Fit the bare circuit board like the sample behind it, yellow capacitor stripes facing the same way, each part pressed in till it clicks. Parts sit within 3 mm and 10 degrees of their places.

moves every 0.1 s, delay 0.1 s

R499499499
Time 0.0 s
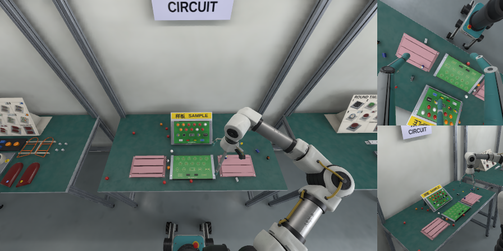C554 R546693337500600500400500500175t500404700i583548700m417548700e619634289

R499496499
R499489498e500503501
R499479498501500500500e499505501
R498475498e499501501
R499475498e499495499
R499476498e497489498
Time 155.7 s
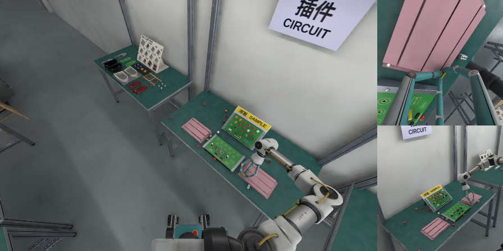C554 R598772342467589468438454436007t500500697i514507699m488505698e633669281

R499502499
R499501499t500504498i489495496m510496496
Ri488494496m511495496
Rt500505497i486493495m513495495
Rt500506498i484493495m515495495
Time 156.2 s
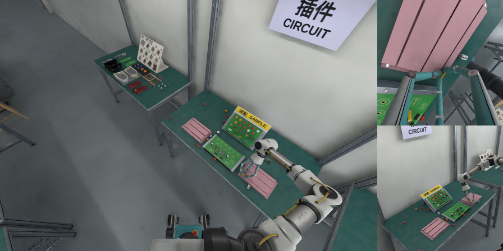C554 R598773342467589468438454436007t500500697i515507698m488504698e633670281

Rt500506497i483493494m516495494
hold
hold
R499500499
R499501499t500505498
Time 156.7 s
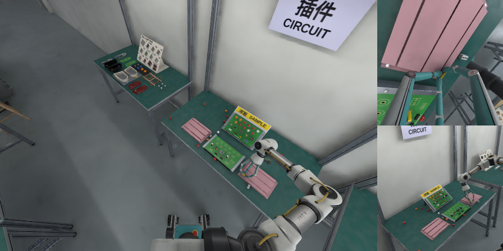C554 R597773342467589468438454436006t500500696i514506698m488504698e633670281

Ri482494494
hold
Rm516496495
hold
hold
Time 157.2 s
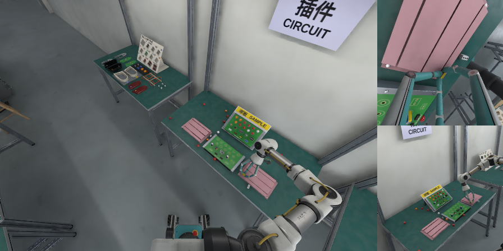C554 R598773342467589468438454436006t500501696i514506698m488504698e633670281

R499501498
R499502498m517496495
hold
Rt500504499
Rt500506498i489494496m512494495
hold
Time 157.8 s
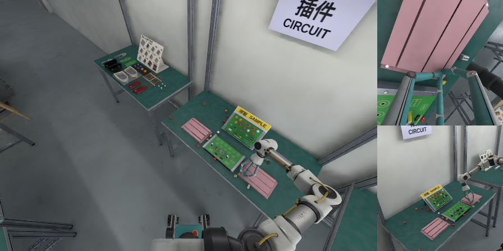C554 R598774342467589468438454436001t500503695i508505697m492504697e633670281

Rt500495504i501501503m500501503
hold
Rt500486503i502501502m498502502
Rt500482502i507504501m493506501
R498502498t500477502i512508501m488510500
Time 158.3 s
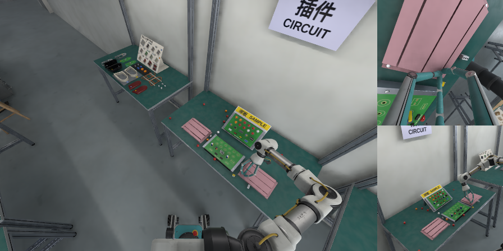C554 R598773342467589469438455436001t500500698i509505699m491503699e633670281

Rt500476503i513509501m487510500
Rt500474504i506504500m494504500
Rt500473505i500500499m500499500
Rt500472506i497498500
Rt500471507
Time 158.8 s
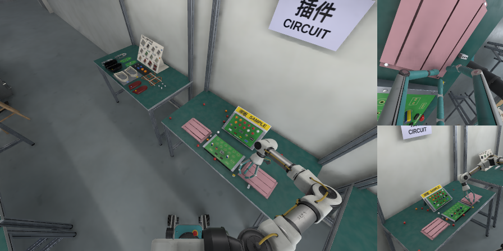C554 R598773342467589468438454436026t500490694i521512699m479513699e634670282

Rt500471507
Rt500469508
hold
hold
R502506500
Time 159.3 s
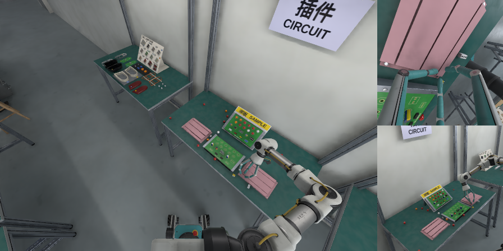C554 R598772342467589468438454436025t500487696i519511700m481511699e634670282

R502504500
R502502500
R502499500
R502496500
R501493499500500499500t500488504i497498500m502499500
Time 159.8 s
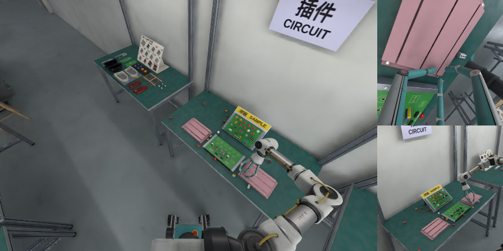C554 R598771342467589468438455436029t500481698i519511700m481511699e635669282

R499493497504500495500t500501501i496497500m504498500
R497493496509500490500t500506500
R496492494512500487500t500509499i498499500m503498500
R494491493514500486500t500506498i494497498m505497499
R493493493514500486500t500503499i499500500m501499500
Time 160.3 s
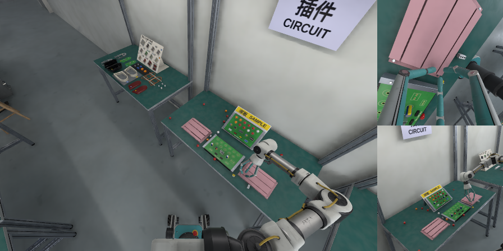C554 R598768341478595478433469432022t500482700i515508700m485509699e636667275

R493495494514501486500
R493496494514501486500
R493497494513500488500
R494498495509500492500
hold
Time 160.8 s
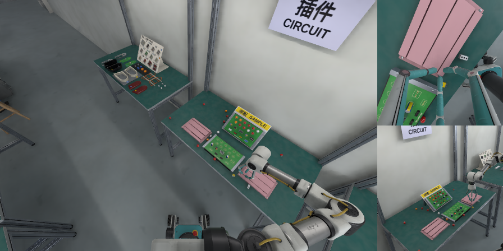C554 R596767340498600498430497429019t500484699i513508700m486508699e640665266

hold
hold
hold
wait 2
R496491500500497500500t500494500i506503500m495503500
R490484501500494500500t500493500i507504500m494504500
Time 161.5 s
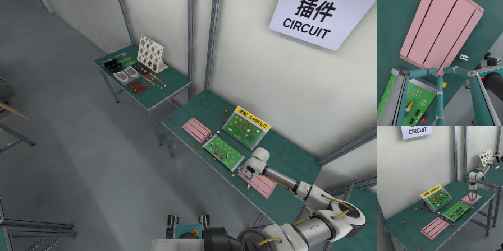C554 R596767340500600500429500429019t500484699i514508700m486508699e640665265

R478483503500489500500
R467489504500486500500
R462498505500485500500
R466504504500487499500e492505523
R477510502500490500500
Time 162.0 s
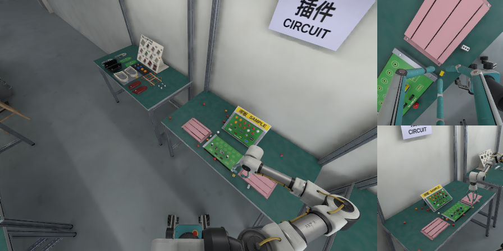C554 R585763342500600500443500418034t500477699i520512700m480512699e638666270

R487512501500493500500
R495510500
hold
hold
hold
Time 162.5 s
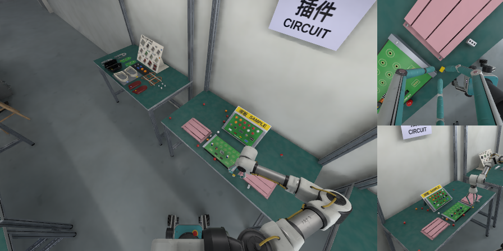C554 R581767343500600500450500414034t500477699i520512700m480512699e637667275

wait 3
R499507499
R499515499500499500500
R499519499
R499517499
R499513499
